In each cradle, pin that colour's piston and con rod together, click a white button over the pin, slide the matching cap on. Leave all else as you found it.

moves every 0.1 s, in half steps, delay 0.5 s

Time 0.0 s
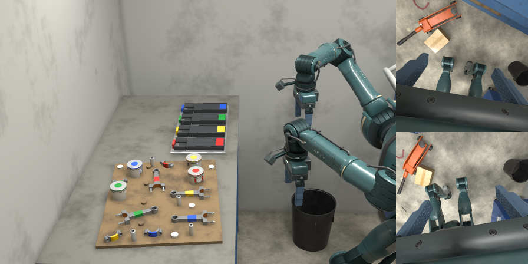C529 R579701629501600500493500600110e622658688 L558723556500600500493500600110e602679496

hold
R500496500 L500496500
R500486500e500486500 L500486500e500486500
R500472500e500470500 L500472500e500470500
R500458500e500458500 L500458500e500458500
R500448500e499454498 L500448500e501454502
R500444500e501454498 L500444500e501452502
R500452500e499456498 L500450500e501454502
R500458500e500458500 L500456500e500456500
R500460500e500458500 L500460500e500458500
R500462500e500458500 L500462500e499460498
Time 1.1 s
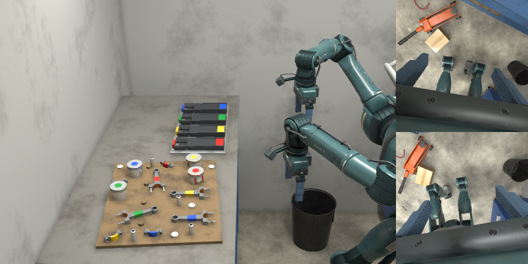C529 R579696629501600500493500600110e622653688 L558717556500600500493500600110e602674496

R500458500e500458500 L500458500e500458500
R500458500e500458500 L500458500e500458500
R500458500e500458500 L500460500e500458500
R500460500e500458500 L500462500e500460500
R500460500e500460500 L500460500e500460500
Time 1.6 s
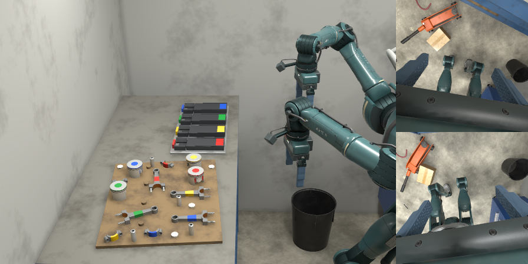C529 R579683629501600500493500600110e623642688 L558705555500600500493500600110e602662497

R500466500e499462502 L500464500e499462498
R500476500e499466502 L500476500e499468496
hold
hold
hold
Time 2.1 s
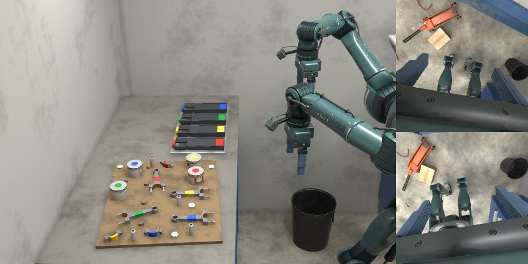C529 R579672629501600500493500600110e623631688 L558694556500600500493500600110e602652497

hold
hold
B501499499
B505496497
B513492492
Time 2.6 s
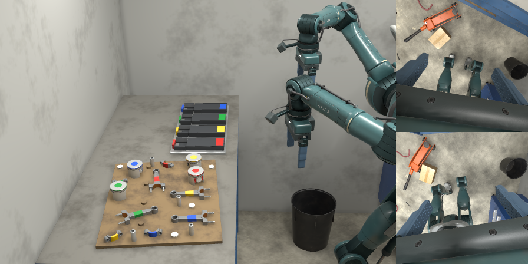C529 R579668629501600500493500600110e622625688 L558689555500600500493500600110e602646496

B521486487
B529480482
B536474477
B543470473
B548466470
B551464468
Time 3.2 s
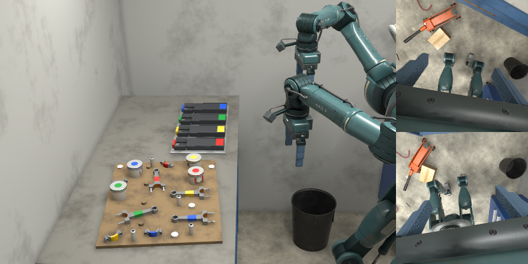C529 R576667632501600500495500600110e620624692 L554689559500600500495500600110e595646500

B553462466
B555461465
B556460464
B554461465
B552462467
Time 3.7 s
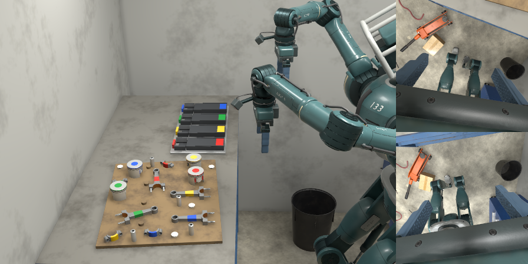C529 R561667652501600500503500600110e610624706 L533689581500600500503500600110e571646518

B548465469
B544469471
B539473475
B533477480
B525482484
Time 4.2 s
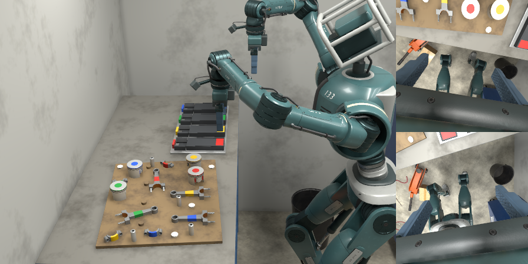C529 R541667685501600500515500599110e597624733 L504689618500600500515500599110e534646551

B517488489
B509495494
hold
hold
hold
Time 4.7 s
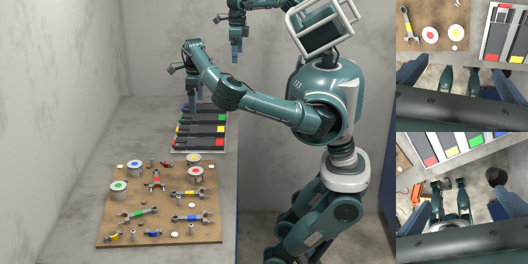C529 R528667712501600500525500597110e589624754 L485689649500600500525500597110e509645579

hold
hold
hold
hold
L499502498500502500470
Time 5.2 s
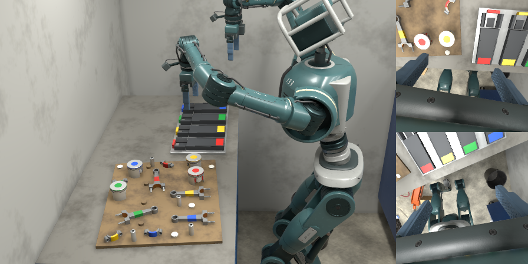C529 R526667717501600500527500596110e587624759 L482689656500600500527500596110e504646585

L500516485500508500500
L501532470500516500500
L501554449500530500500
L500570433500546500500
L501584420500560500500
